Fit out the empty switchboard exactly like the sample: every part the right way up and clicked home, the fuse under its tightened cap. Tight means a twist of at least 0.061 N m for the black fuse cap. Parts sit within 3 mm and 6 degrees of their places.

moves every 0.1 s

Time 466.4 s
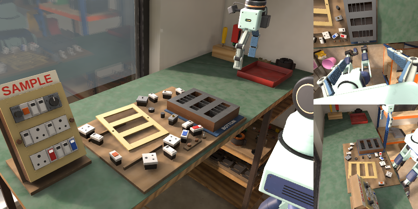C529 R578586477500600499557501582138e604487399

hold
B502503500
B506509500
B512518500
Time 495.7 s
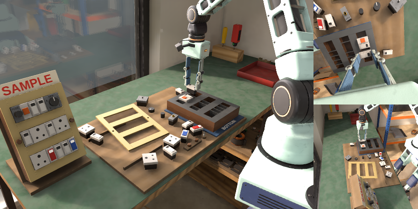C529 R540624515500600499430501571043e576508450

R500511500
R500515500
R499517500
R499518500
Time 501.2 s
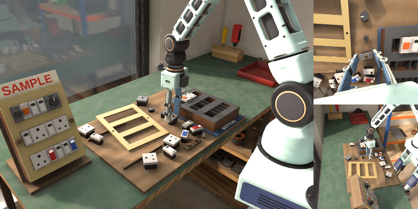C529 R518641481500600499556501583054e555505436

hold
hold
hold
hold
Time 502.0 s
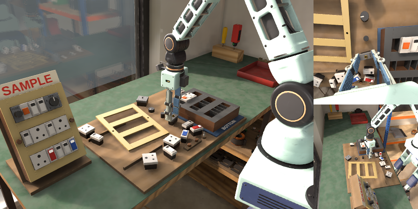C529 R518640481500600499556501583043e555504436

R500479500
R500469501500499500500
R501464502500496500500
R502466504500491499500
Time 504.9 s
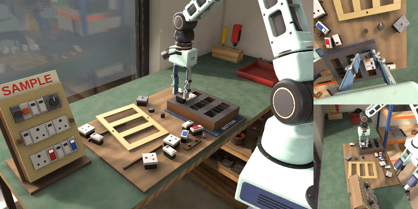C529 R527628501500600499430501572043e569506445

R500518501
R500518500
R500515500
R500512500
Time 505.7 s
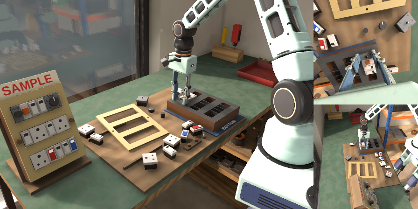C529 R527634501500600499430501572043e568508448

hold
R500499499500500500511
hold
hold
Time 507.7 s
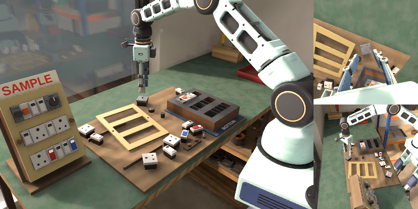C529 R488629517502600498518501598054e541530455

R497506502
hold
hold
R500500500500500500500
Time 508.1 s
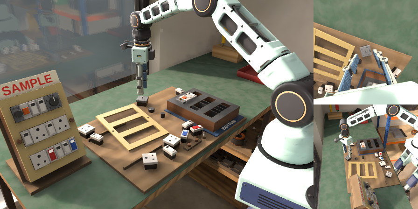C529 R487631518501600499520501598054e540531455

hold
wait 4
R500503500
R500507500
R500514501
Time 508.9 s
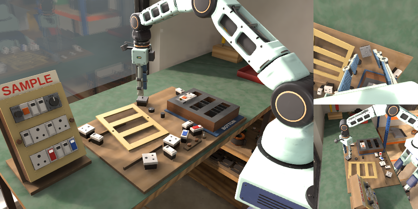C529 R487633518501600499520501598054e540532455

R500519501
R500520501500501500500
R500516501
R500510500
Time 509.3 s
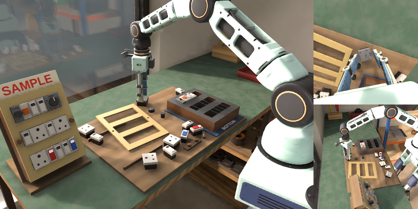C529 R487641518501600499521501598054e539535457

R500505500
R500502500
hold
hold
R500499500
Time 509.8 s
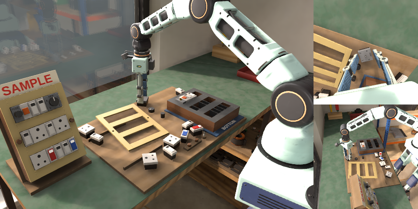C529 R487641518501600499521501598054e539536457

hold
hold
R500500500500500500482
hold
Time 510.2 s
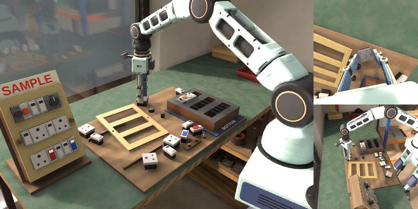C529 R487641518501600499521501598052e539536457

hold
hold
hold
hold
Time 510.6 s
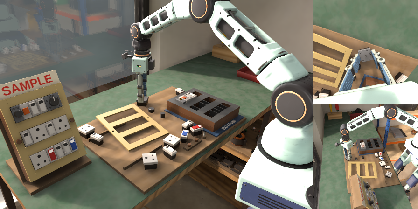C529 R487641518501600499521501598043e539536457

R500498500500500500492
R500494500
R500486500
R500476500
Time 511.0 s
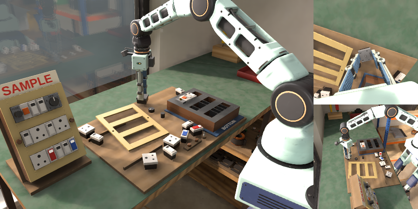C529 R487638518501600499521501598043e539534456

R502468500500499500500
R505464500500498500500
R514469500499494500500
R526478501499487500500
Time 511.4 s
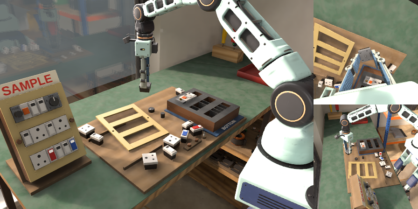C529 R492623518500600499514501599043e543527454

R539488502500481500500
R550496503500476500500
R555500504500474500500
R556501504500473500500
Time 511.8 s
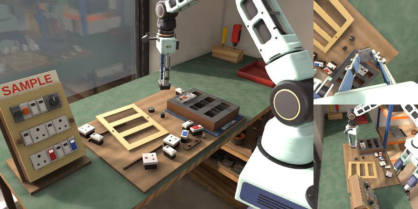C529 R511621519500600500482500598043e557517452

R555501503499473499500
R557501503499473499500
R553501504500475500500
R547502503500477500500
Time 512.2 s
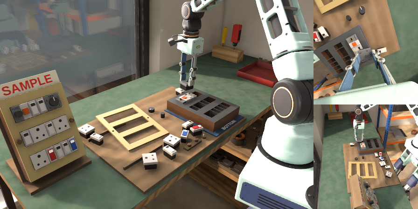C529 R538622520499600499441500581043e572510451

R535503502500483499500
R522504502500489499500
R510504501
R503503500
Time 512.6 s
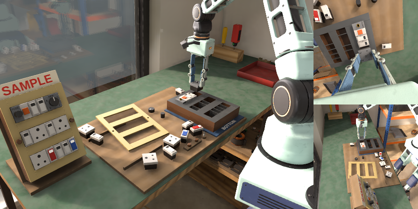C529 R546623520500600499430501572043e577509451

hold
R500500500500499500500
R500500500
hold
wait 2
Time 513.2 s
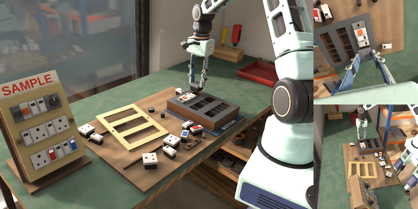C529 R546624520500600499430501571043e577509452

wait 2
R500501500
R500503499
R500507499
R499511500
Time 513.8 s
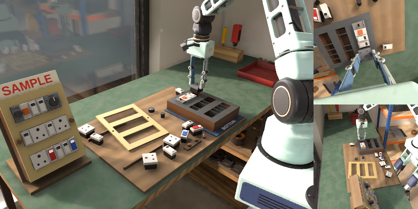C529 R546626520500600499430501571043e577510452

R499515500
R500517500
R501518500
R500517500
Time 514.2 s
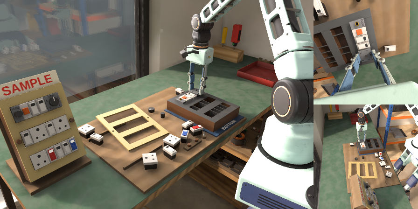C529 R546632520500600499430501571043e577513455

R500513500
R500508500
R500508500
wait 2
R500504500
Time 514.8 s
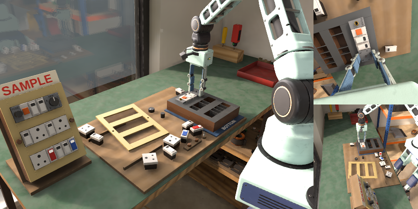C529 R546634520501600499430501571043e576514456

R500500499
hold
R500499499500500500511
hold
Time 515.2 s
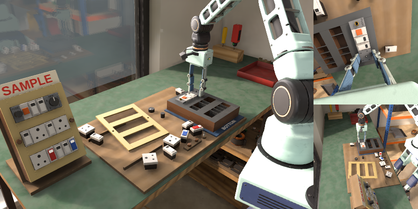C529 R546634520501600499430501571050e576513455

hold
R500500501
R500500501
R500497500
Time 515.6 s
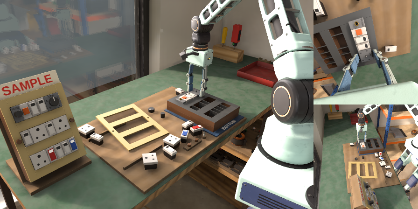C529 R546634520501600499430501571054e576513455

R500492500
R500485498500502500500
R499480494500506500500
R496481483500515500500
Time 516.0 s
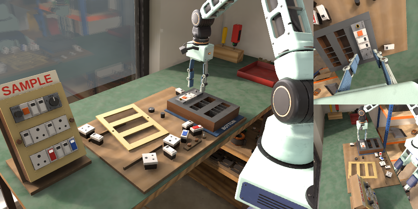C529 R546628519500600499433501574054e577510452

R493486471500525500500
R489494460500535500500
R488499452499543500500
R487501448499546500500
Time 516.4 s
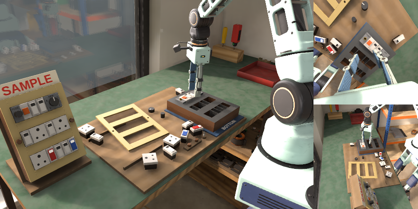C529 R540624500500600499486501599054e572501440

R487502448499547500500
R487503447499547500500
R488503449499546500500
R489505455499541500500
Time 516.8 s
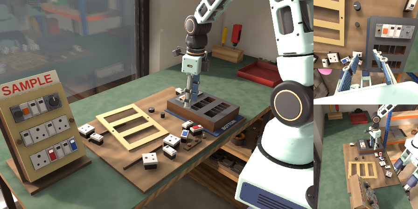C529 R535626477500600500553500585054e568495425

R491508463499534500500
R494510477499521500500
R498510490499510500500
R499507496499504500500
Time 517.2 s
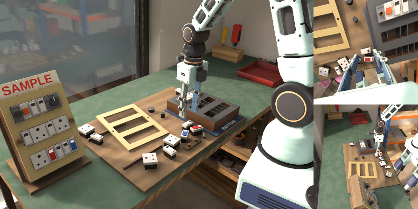C529 R532630469500600499575500566054e566494421

R499503499
hold
hold
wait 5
R500503500
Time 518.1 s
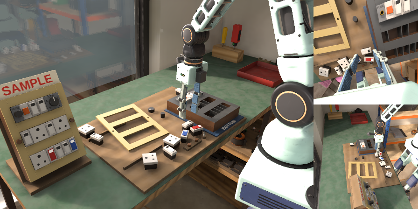C529 R532630468500600499575501566054e566494421

R501508500
R501515500
R500519501
R500519501
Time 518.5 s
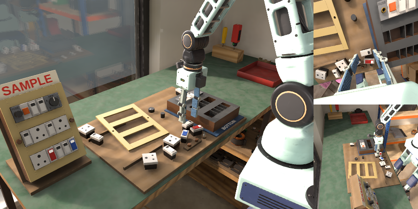C529 R532635468500600499575501566054e563496425

R500516500
R500510500
R500505500
hold
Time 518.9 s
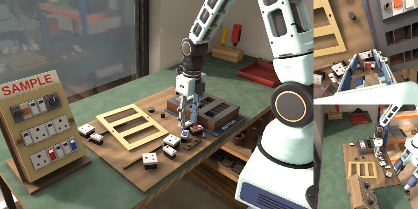C529 R532641469500600499575501566054e561498428

hold
R500500500
hold
R500500500500500500482
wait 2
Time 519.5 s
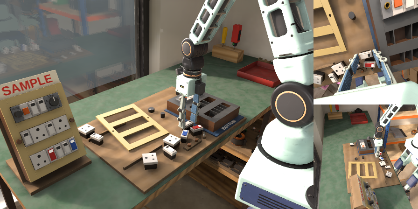C529 R533641469500600499575501566048e561498428

hold
hold
hold
R500499500500500500492
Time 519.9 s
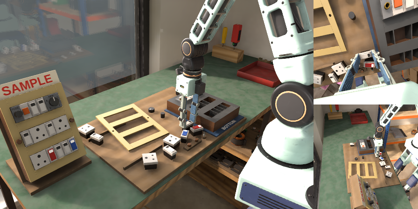C529 R533641469500600499575501566043e561498428

R500496500
R500491500
R500480500
R501470500500499500500
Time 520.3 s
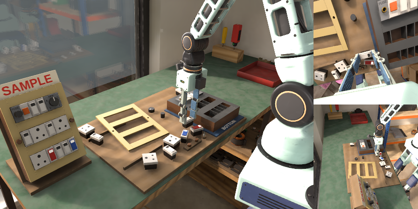C529 R532634469500600499575501566043e563496425

R501465501500497500500
R502465503500493500500
R503475507500483499500
R504485512500473499500
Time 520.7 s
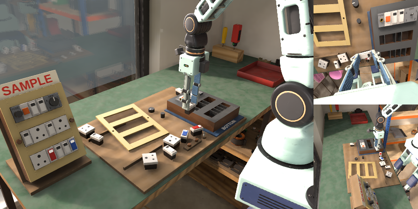C529 R534621471500600500560500580043e570492417

R505494517499465500500
R507499519500459500500
R507501520500457500500
R507502520500456500500
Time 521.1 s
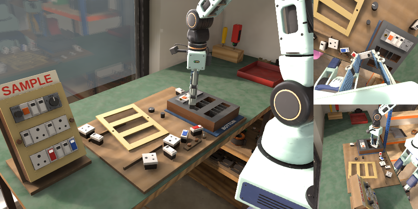C529 R536621479500600499503501600043e571493422

R507502520501456500500
R507501519501457500500
R507501518501461500500
R506503515500466500500
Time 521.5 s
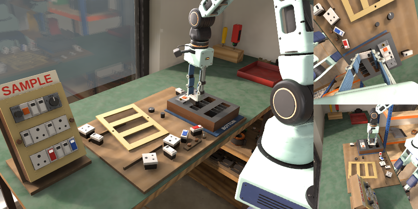C529 R539621486500600499450501586043e573495428

R504504510500477500500
R501504506501487500500
R500504502501494500500
R500503500
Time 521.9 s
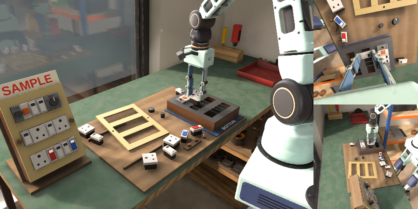C529 R540623489500600499430501571043e574497431

hold
R500500500
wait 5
R500501500
R500503500
R500507500
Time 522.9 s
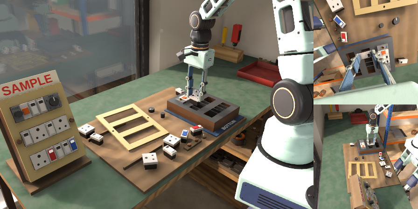C529 R540624489500600499430501572043e574497432

R500511499
R500515500
R500517500
R500518500
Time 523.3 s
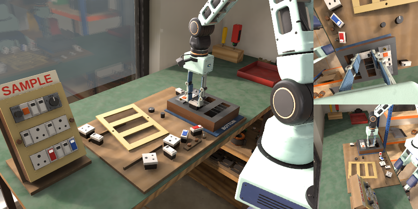C529 R540630489501600499430501572043e572499435

R500517500500500501500
R500514500
R500512500
R500508500
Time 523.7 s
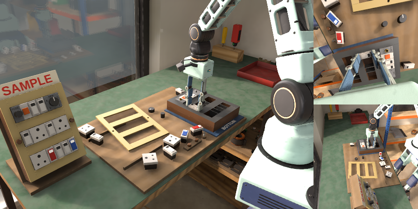C529 R540634489500600499430500571043e572500438

hold
hold
R500504500
R500501500
R500500500
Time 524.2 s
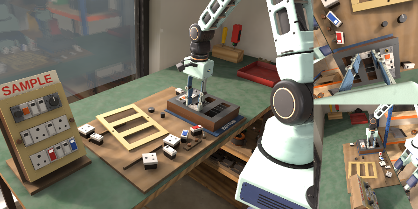C529 R540634489500600499430500571043e572500438

R500500500499500500511
hold
hold
hold
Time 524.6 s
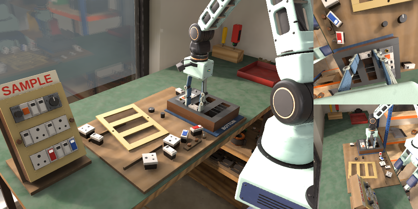C529 R540634489500600499430501571054e572500438

R500499500
R500497500
R500493499
R499486498
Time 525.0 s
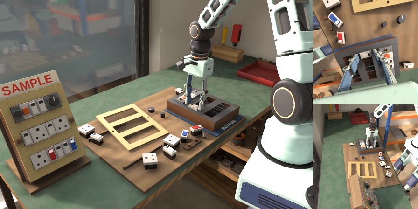C529 R540632489500600498430501572054e572500437

R497480495500498500500
R492481486500494500500
R486486475500491499500
R478493463500487499500
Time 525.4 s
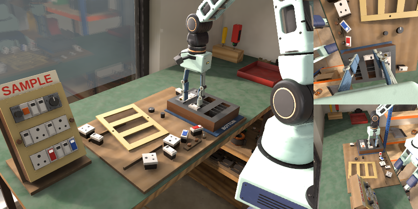C529 R536624481500600499423501564054e573496430

R472498453500482500500
R471501449500481500500
R471501450500481500500
R470502449499481500500
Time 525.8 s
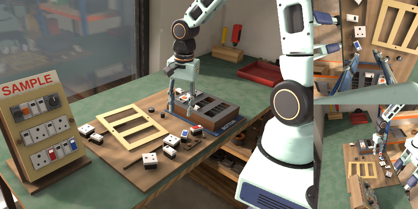C529 R522625459501600500408501539054e571493421

R470502449499481501500
R470502449499481501500
R471501449499481500500
R471502449499481500500
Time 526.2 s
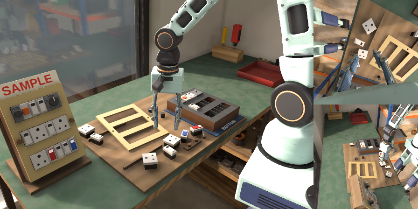C529 R510625440501600500401501514054e567492416

R471503450499481500500
R475505458499484501500
R479507466499488501500
R488509479500492500500
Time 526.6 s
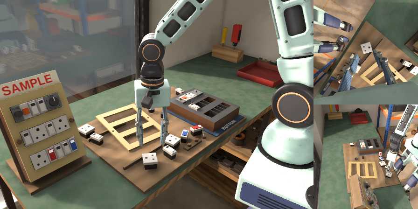C529 R498628420501600500401501488054e559494415

R494509489500496500500
R498506497499499501500
R500503500
hold
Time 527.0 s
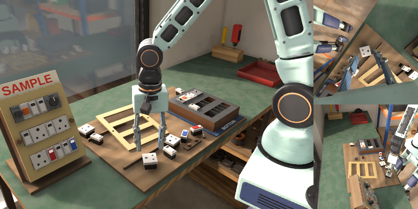C529 R498630419501600499401501486054e557495416

R500500500
hold
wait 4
R500503500
R500508500
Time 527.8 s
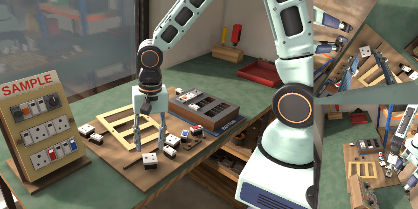C529 R498631419501600499401500486054e556495416

R500515500
R501520500500499500500
R501519500
R500517500
